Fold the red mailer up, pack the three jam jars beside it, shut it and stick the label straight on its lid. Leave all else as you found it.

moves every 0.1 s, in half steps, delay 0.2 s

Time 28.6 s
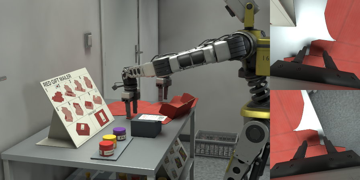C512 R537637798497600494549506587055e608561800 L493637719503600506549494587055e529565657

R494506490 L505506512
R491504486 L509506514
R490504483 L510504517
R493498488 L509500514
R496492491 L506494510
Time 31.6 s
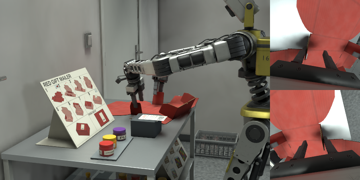C512 R527623779482593469545536582055e607560799 L504623738517593532546464581055e529565659

R481536467481500510500 L518536535519500490500
R489532479488500507500 L511532521512500493500
R493524488493500504500 L507522512507500496500
R498514493 L502512507
L501504502
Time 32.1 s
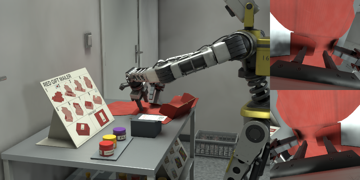C512 R521631770474584453541554574055e606568795 L509631748526585546541447574055e533573662

hold
hold
R507478514509500496500 L491480486490500506500e488476491
R518452527519500488500 L483458469479500511500e480456487
R532434539533500481500 L470462454459502515500e486444517
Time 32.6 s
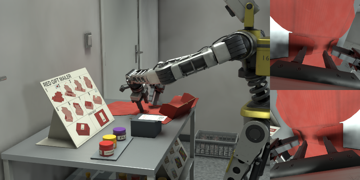C512 R521632769474584453541554574055e605568795 L510632748526585546541447574055e533573662

R543438535542498477500 L463484448445504516500e497446555
R542460514536482488500 L461496456445504514500
R536484488521464499500 L464502463451502507500
R531496473513454505500 L468504470458502504500
R535504459510438511500e512494511 L482502481472502504500
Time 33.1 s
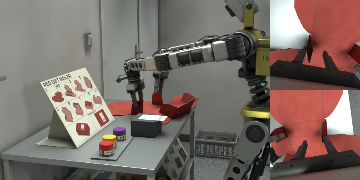C512 R530618775487597479538524589055e607554801 L501626737515598509548485586055e531561670

R536510445506420516500e516498512
R529520429505412522500e505512503
R516524417504412528500e497518495
R506526407501412529500
R501528403501414531500
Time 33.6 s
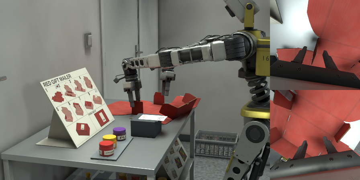C512 R538621761487597478471517594055e610554803 L498626733514599492549500587055e536559684

R497532409501420529500
R498534423500432525500
R499540454501458515500
R500544484
R500530498
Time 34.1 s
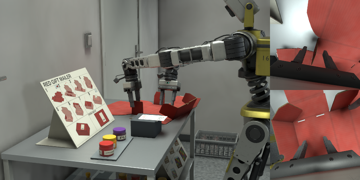C512 R538630737482593468413501549055e605563797 L498626733513599492549500587055e536559684

R500512500
R500502502
hold
hold
hold
R500500500500500502533 L498500500500500500495
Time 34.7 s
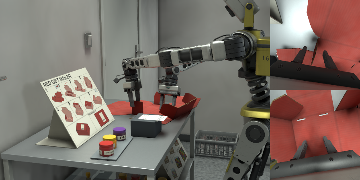C512 R538634737482593468413500549055e605565796 L498626734513599492549500587055e536559684

hold
L500500500500500500495
hold
L500500500500500500495
hold
L500500500500500500495
